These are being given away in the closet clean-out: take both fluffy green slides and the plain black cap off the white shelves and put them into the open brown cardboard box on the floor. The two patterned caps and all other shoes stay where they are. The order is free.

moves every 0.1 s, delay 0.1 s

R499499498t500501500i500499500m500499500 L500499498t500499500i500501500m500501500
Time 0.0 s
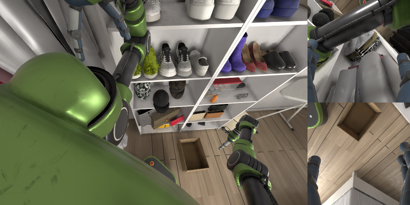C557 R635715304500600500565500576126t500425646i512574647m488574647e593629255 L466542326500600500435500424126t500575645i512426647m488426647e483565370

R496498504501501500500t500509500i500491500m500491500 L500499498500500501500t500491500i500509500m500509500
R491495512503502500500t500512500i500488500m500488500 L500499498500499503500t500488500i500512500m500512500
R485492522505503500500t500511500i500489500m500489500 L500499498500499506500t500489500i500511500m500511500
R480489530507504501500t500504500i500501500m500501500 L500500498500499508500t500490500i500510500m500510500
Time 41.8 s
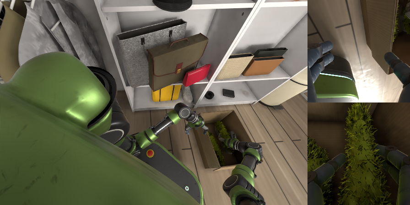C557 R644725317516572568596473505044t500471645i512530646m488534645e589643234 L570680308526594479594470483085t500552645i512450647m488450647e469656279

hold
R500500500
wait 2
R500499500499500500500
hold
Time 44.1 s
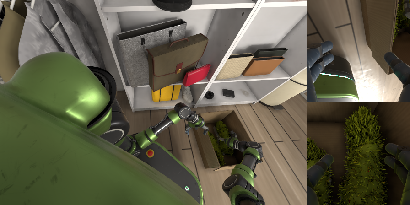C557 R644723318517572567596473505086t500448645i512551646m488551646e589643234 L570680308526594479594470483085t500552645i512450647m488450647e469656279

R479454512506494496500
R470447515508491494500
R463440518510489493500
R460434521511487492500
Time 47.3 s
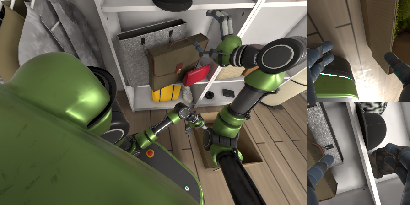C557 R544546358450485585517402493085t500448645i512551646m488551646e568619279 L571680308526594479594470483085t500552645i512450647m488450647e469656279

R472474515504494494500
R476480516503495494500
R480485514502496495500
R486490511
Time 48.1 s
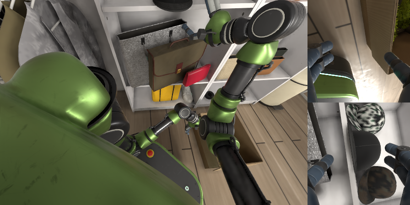C557 R532536366441486580508401489085t500448645i512551646m488551646e562607288 L571680308526594479594470483085t500552645i512450647m488450647e469656279

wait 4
R501499499
hold
hold
hold
R494500506t500504500i500495500m500495500
R489500513t500512500i500488500m500487500
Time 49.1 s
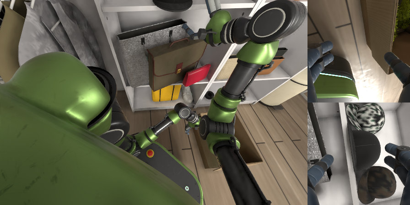C557 R532536366441486580508401489085t500448645i512551646m488551646e562606288 L571680308526594479594470483085t500552645i512450647m488450647e469656279

R485501519t500512500i500488500m500487500
R484500520t500512500i500488500m500488500
R485500519t500512500i500488500m500488500
R486500518t500512500i500488500m500488500
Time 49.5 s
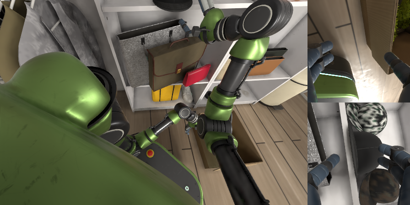C557 R528537371441486579508401489061t500460646i512539646m488538646e559605289 L571680308526594479594470483085t500552645i512450647m488450647e469656279

R487500516i500492500m500493500
R488500514t500507498i500495499m500495499
R490500512t500503500i500497500m500497500
R492500509t500505499i500496499m500496499
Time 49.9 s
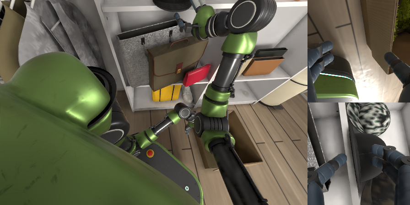C557 R524537377441486580508401489039t500472645i512528646m488528646e555603290 L571680308526594479594470483085t500552645i512450647m488450647e469656279

R495499506t500513497i500490498m500490498
Rt500501500i500499500m500499500
Rt500508498i500493499m500494499
Rt500494502i500503501m500503501
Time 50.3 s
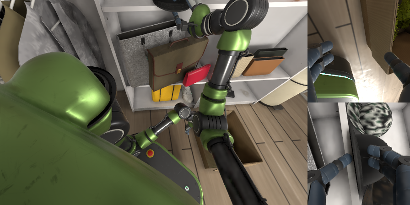C557 R521537380441486580508401489023t500481643i512521645m488521645e554602291 L571680308526594479594470483085t500552645i512450647m488450647e469656279

Ri500502501m500502501
hold
Rt500503501i500497501m500497501
Rt500504500
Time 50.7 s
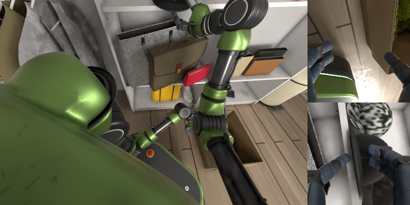C557 R521537380441486580508401489030t500476645i512523646m488523646e554602291 L571680308526594479594470483085t500552645i512450647m488450647e469656279

Rt500505500i500495500m500496500
Rt500505500i500495500m500495500
Rt500505500i500495500m500495500
Rt500505500i500495500m500495500
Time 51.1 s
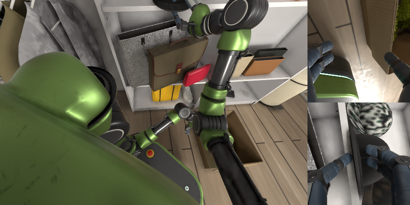C557 R521537380441486580508401489021t500481645i512518647m488519647e554602291 L571680308526594479594470483085t500552645i512450647m488450647e469656279

Rt500505500i500495500m500495500
Rt500505500i500495500m500495500
Rt500505500i500495500m500495500
Rt500505500i500495500m500495500
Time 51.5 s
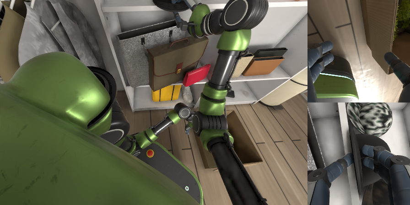C557 R521537380441486580508401489009t500487645i512513647m488513647e554602291 L571680308526594479594470483085t500552645i512450647m488450647e469656279

Rt500499500i500494500m500495500
Ri500494500m500495500
Rt500506497i500496498m500497498
Rt500517493i500492496m500492496
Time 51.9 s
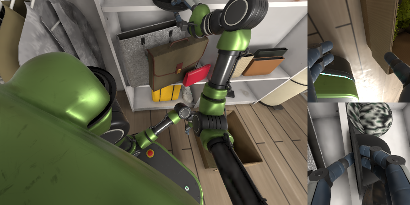C557 R521537380441486580508401489004t500487646i512508647m488508647e554602291 L571680308526594479594470483085t500552645i512450647m488450647e469656279

R500500499t500525487i500486492m500486492
Rt500524487i500483491m500483491
R501497494m500482491
R502492486501499500500i500482491
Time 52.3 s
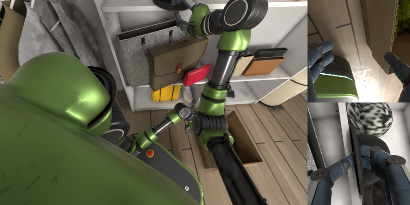C557 R521537380441486580508401489000t500492644i512508647m488508646e554602291 L571680308526594479594470483085t500552645i512450647m488450647e469656279

R505491474503498499500
R508495463505496498500
R511501453508494497500
R513508444510493496500
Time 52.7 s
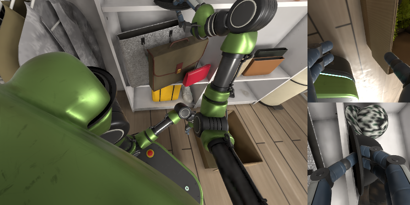C557 R523535373440485578508401486000t500492644i512508646m488507646e556604290 L571680308526594479594470483085t500552645i512450647m488450647e469656279

R516512435511492495500
R520516428512492494500
R530519427512494493500
R541525431511497492500
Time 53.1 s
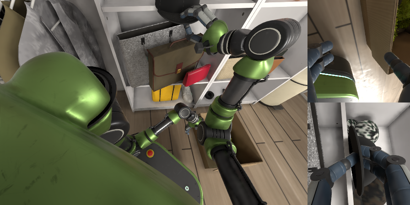C557 R528538354433479571504403476000t500492644i512508646m488507646e562615283 L571680308526594479594470483085t500552645i512450647m488450647e469656279

R550531438508501493500t500520489i500482490m500484492
R556537445506504494500
R559541451503507495500
R561545455501509495500
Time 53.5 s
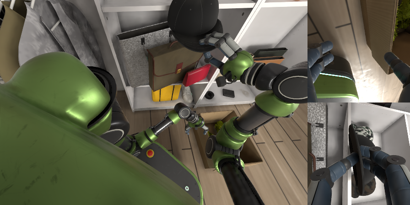C557 R542548333431477569497406466000t500493644i512507646m488507646e573627269 L571680308526594479594470483085t500552645i512450647m488450647e469656279

R560548458500510495500
R559551460498510495500
R557555463497510496500
R555559467495510497500t500518491i500480490m500483491
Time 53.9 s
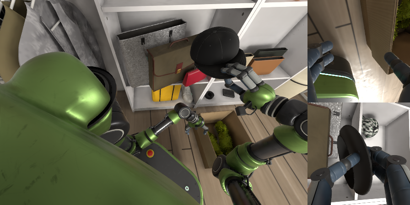C557 R562563319438481576488406467000t500493643i512509646m488507646e581640250 L570680308526594479594470483085t500552645i512450647m488450647e469656279

R553563471493510497500
R550566476491509497500
R548569480490509497500
R545571484488508498500
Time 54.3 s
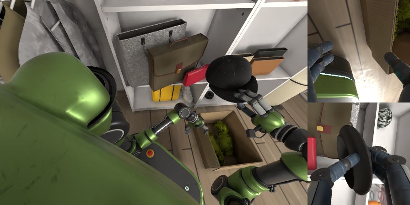C557 R580584309446489583481405475000t500493643i512509646m488507646e577649231 L570680308526594479594470483085t500552645i512450647m488450647e469656279

R542574487487507498500
R539575489486506498500
R537576489485505498500
R535576488484505498500
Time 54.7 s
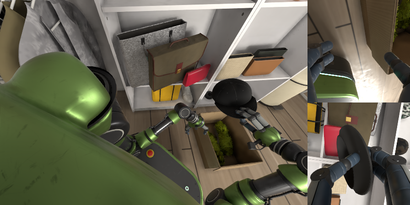C557 R595608305453502588478403490000t500493643i512509646m488507646e570653220 L571680308526594479594470483085t500552645i512450647m488450647e469656279

R533574488483504498500
R530571487483504498500
R527565487484503498500
R524560487486503498500i500479489
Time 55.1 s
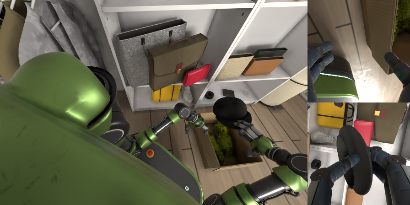C557 R607633301457519588476403509000t500493643i512509646m488507646e566654216 L571680308526594479594470483085t500552645i512450647m488450647e469656279

R521554488487502498500
R519548489488502499500
R516542490489501499500
R514536491491501499500
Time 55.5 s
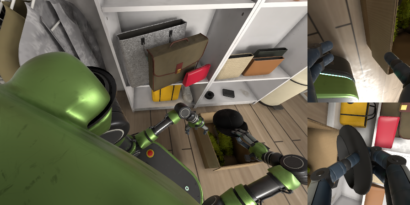C557 R614652297459533585475406524000t500493643i512508646m488507646e565655215 L571680308526594479594470483085t500552645i512450647m488450647e469656279

R510527494493501499500
R506516496
hold
R500501499t500517492m500482491
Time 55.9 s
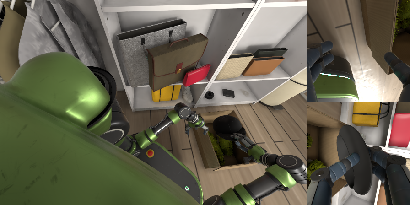C557 R618663295460540582475409532000t500493643i512508646m488507646e566654215 L570680308526594479594470483085t500552645i512450647m488450647e469656279

hold
hold
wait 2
R499499501
hold
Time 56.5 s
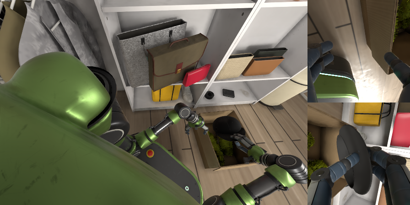C557 R618663295461541582475409533000t500493644i512508646m488507646e566655215 L571680308526594479594470483085t500552645i512450647m488450647e469656279

hold
hold
R503507502500498501500
R506516504499496503500
R509526506498494505500
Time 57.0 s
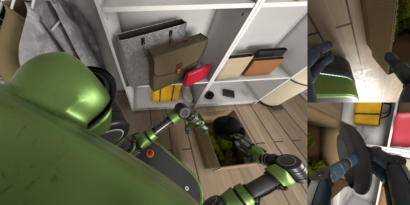C557 R618664295460541582475409533000t500493644i512508646m488507646e566654215 L571680308526594479594470483085t500552645i512450647m488450647e469656279

R511533505497492507500i500478488m500482490
R514540499496491508500
R517546492494491509500
R517546494494490509500
